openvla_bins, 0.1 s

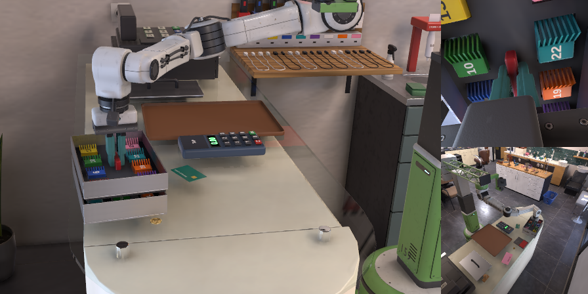R -241 28 1404, -3 92 38, 95 -9 30, 12. Base. Camera 1660, 3 -92 -38

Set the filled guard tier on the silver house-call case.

128 130 128 128 128 128 1 128 128 128
